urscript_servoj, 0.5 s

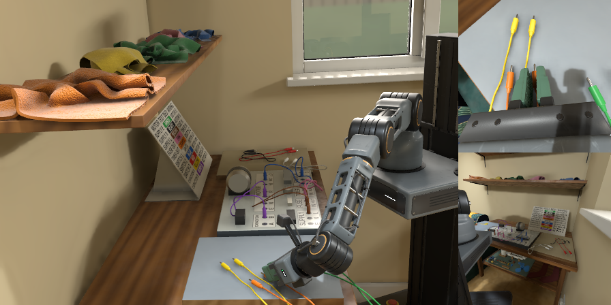R joints -39 82 43 -56 81 -54, 603 243 43, 37 -75 -54, -90 -45 1, 10. Torso joints 498. Base. Camera 1025 1191 676, -32 -90 -31, -93 35 -6
servoj([-0.6819, 1.4337, 0.7517, -0.9777, 1.4106, -0.9476])
rq_move(228)
set_torso([0.498])
set_base([0.000, 0.000, 0.0000])

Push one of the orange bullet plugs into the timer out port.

servoj([-0.6818, 1.3515, 0.8495, -0.9813, 1.3853, -0.9281])
rq_move(255)
set_base([0.000, 0.000, 0.0001])
